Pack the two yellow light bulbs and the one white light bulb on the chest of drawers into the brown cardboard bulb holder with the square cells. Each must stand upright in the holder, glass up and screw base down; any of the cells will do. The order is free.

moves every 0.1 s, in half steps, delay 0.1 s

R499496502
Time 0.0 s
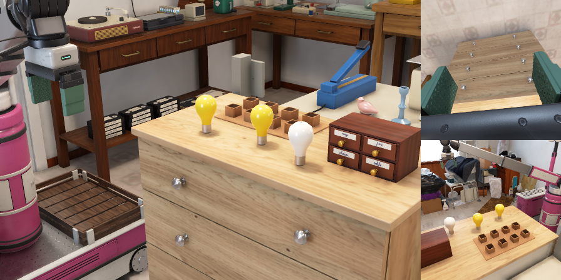C523 R432584492500600500428500570094e419543513

R507498506
R519498514500500500482
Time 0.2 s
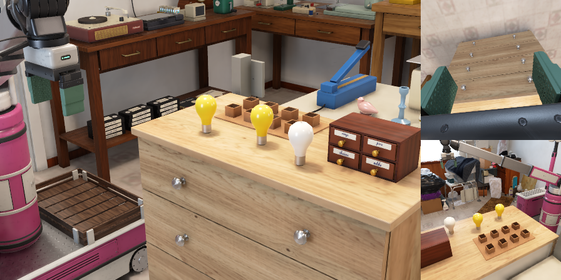C523 R432584492500600500428500570094e419543513

R542502527
R564506538
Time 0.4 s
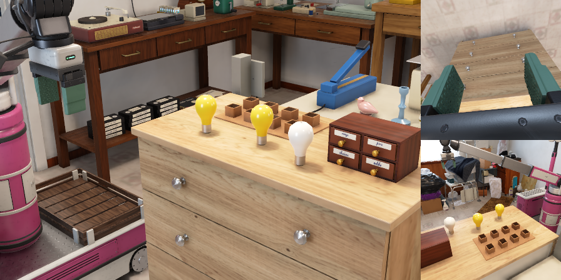C523 R435584494500600500428500570076e421543514

R582508547
R589510551
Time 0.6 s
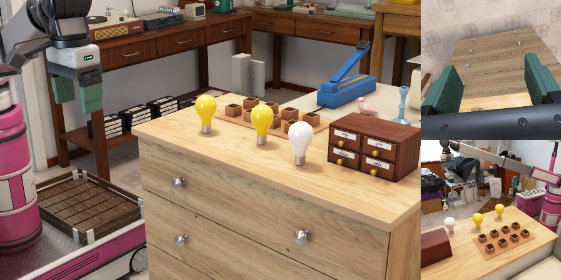C523 R445586499500600500428500570076e431544520

R592510554
R592510554
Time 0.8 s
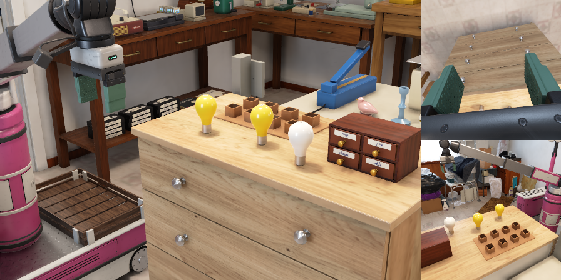C523 R452588503500600500428500570076e436545522

R592510554
R594512555
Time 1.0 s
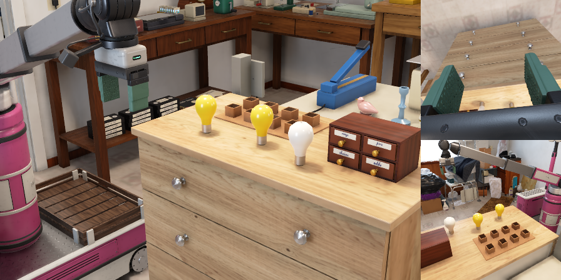C523 R462589509500600500428500570076e445547527

R593512552
R593512552
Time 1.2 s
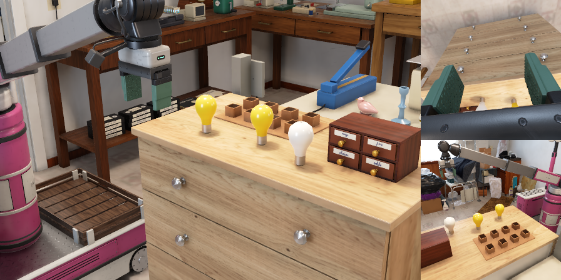C523 R472591515500600500428500570076e454548532

R593514552
R593514552
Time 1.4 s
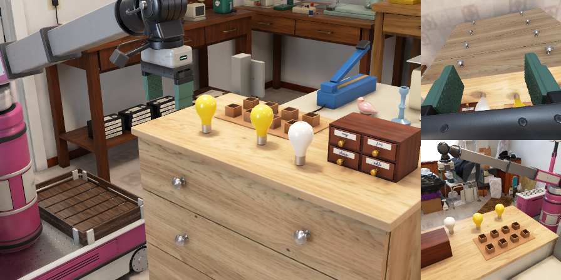C523 R482592520500600500428500570076e463550537

R593514552
R592514554
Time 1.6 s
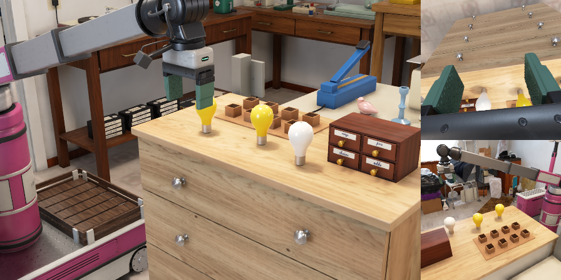C523 R492595525500600500428500570076e472552541

R591514554
R592514554
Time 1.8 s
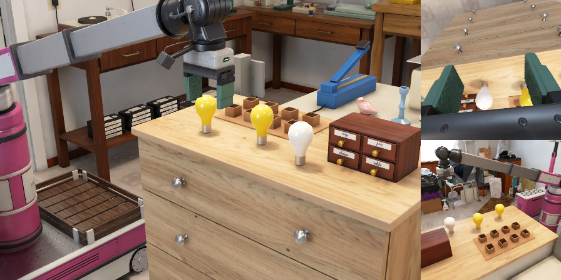C523 R502597531500600500428500570076e482553546

R593516552
R591518552
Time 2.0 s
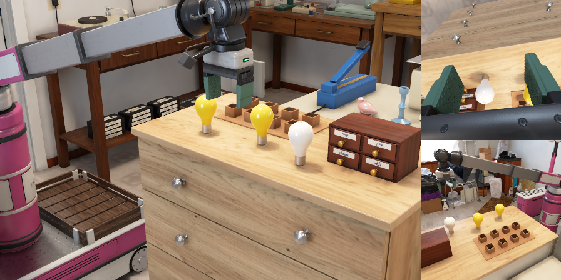C523 R514599537500600500428500570076e495556553

R591518552
R591520552
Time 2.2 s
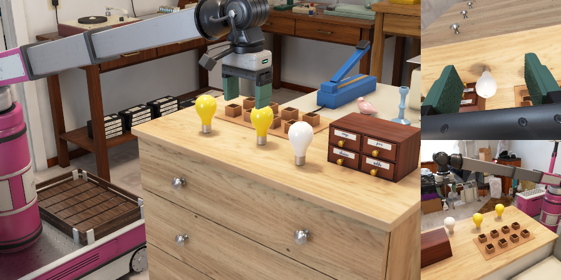C523 R522601541500600500428500570076e500557556

R591522552
R591524552
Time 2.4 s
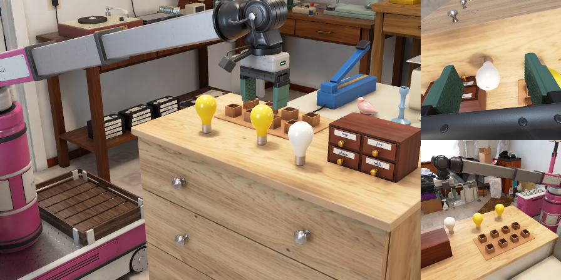C523 R531604547500600500428500570076e509559560

R586526548
R580530546
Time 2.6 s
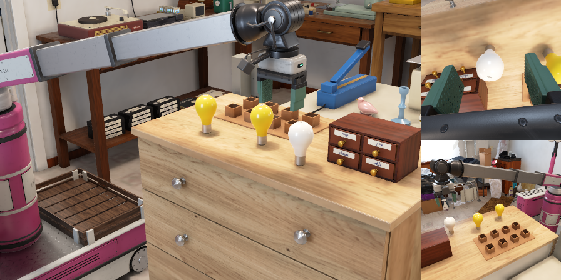C523 R543608553500600500428500570076e523563567

R560530536
R537524523
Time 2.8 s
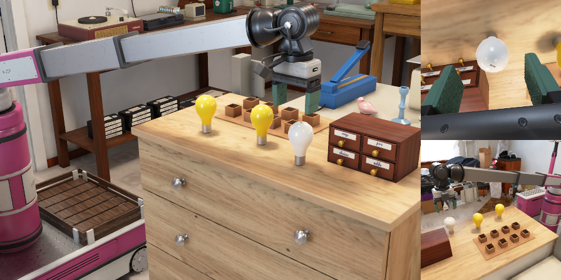C523 R549610556500600500428500570076e527565569

R514514510
R503504503
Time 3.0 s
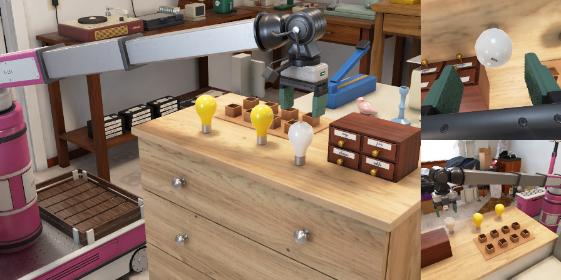C523 R552613558500600500428500570076e531568571

R499498502
hold
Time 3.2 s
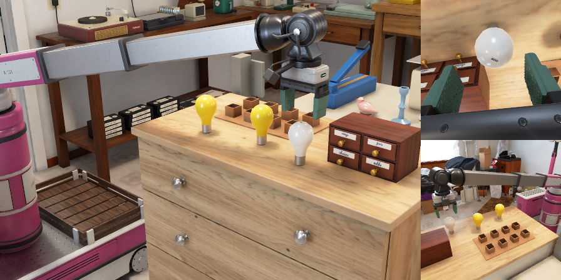C523 R553614558500600500428500570076e531569572

R499496502
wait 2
R499494504
hold
R499494504
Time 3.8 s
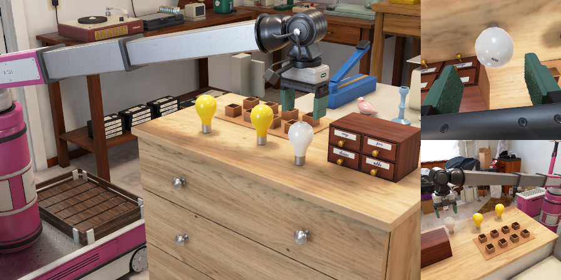C523 R552613558500600500428500570076e531569572

hold
hold
R499506504
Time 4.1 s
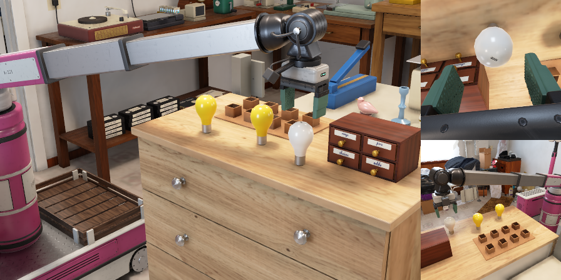C523 R552613559500600500428500570076e531569572

R496518505498500499496
R496542507
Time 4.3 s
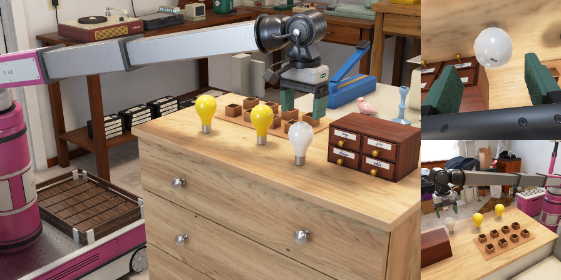C523 R552615559500600500428500570076e531569572

R496558505
R499564504500500500496
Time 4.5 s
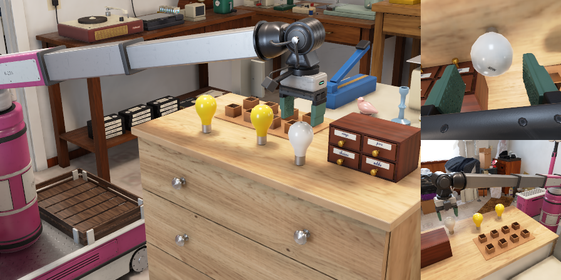C523 R552620559500600500428500570072e530573573

R499558502
R499542502500500500496
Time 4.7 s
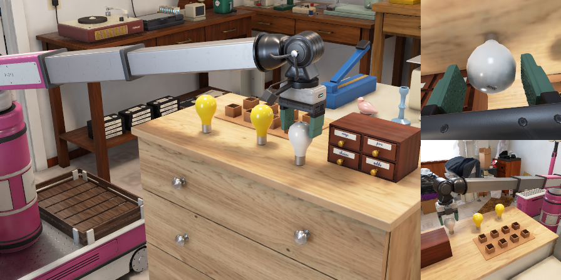C523 R552627559500600500428500570068e530580573

R499524502
R499508502500500500496
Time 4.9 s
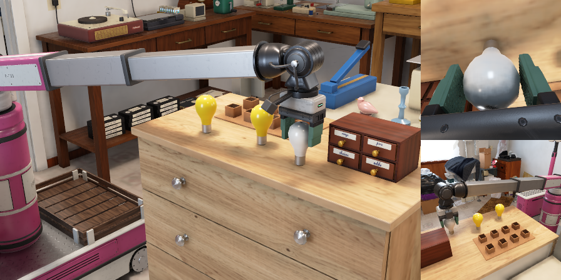C523 R552632559500600500428500570064e530586573

hold
R499496502500500500496
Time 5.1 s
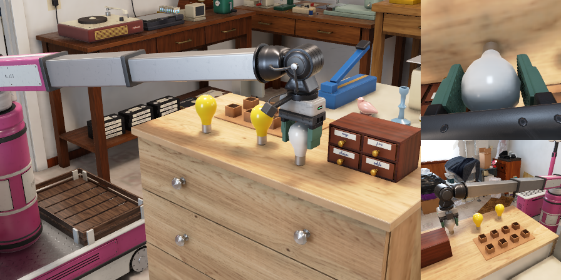C523 R552633559500600500428500570060e530587573

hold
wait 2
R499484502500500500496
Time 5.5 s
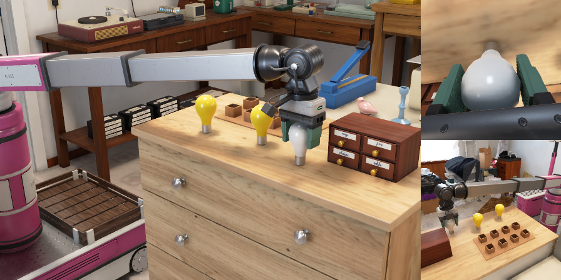C523 R552633559500600500428500570059e530587573

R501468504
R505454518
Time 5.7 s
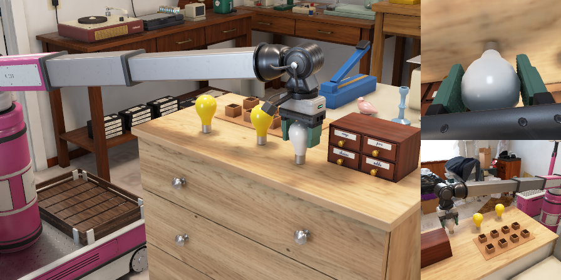C523 R552631559500600500428500570059e530586573

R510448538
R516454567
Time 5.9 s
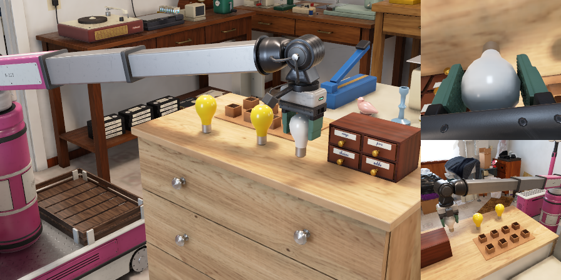C523 R553626562500600500428500570060e531582574

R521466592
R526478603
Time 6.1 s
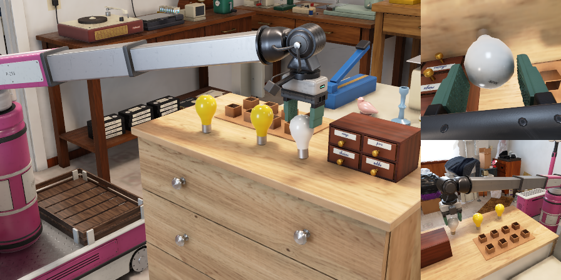C523 R555622569500600500428500569060e532577580

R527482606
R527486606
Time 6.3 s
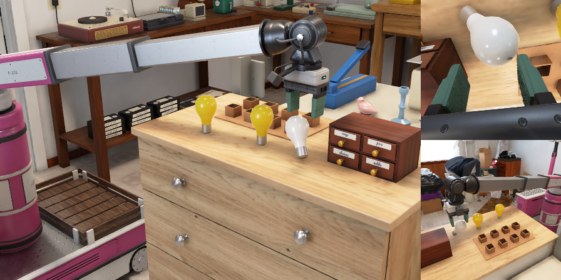C523 R558620583500600500428500570060e536575595

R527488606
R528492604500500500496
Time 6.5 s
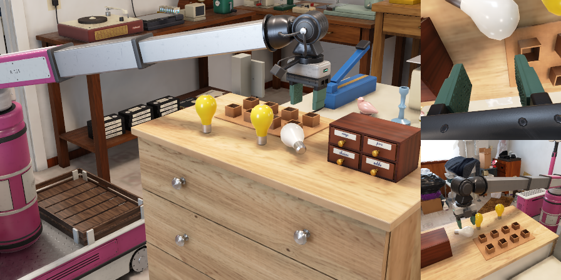C523 R561619594500600500428500570055e538574605

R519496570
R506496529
